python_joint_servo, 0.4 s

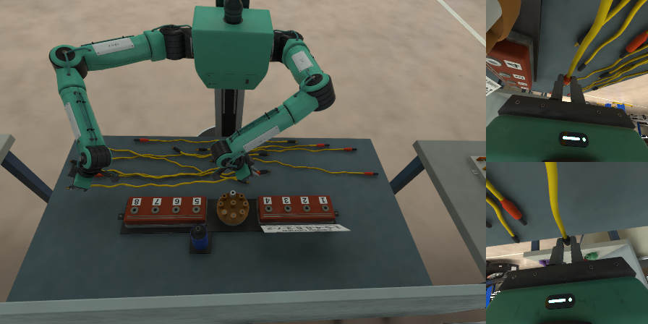R joints 101 59 -119 88 60 -87 -62, 631 -580 69, 7 -63 -77, 99 10 1, 14. L joints 103 6 -119 81 103 -104 -8, 583 88 89, -14 61 -78, -97 -23 0, 14. Torso joints 578. Base. Camera 1135 -39 945, -58 8 -81, 4 100 7
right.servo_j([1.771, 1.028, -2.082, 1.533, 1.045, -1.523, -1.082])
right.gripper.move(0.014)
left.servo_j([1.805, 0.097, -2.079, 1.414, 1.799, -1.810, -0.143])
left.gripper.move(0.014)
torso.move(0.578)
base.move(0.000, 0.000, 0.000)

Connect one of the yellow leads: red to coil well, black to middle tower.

right.servo_j([1.858, 1.114, -1.944, 1.449, 1.403, -1.535, -1.342])
right.gripper.move(0.000)
left.servo_j([1.926, 0.316, -1.893, 1.568, 1.862, -1.666, -0.166])
left.gripper.move(0.000)
torso.move(0.579)
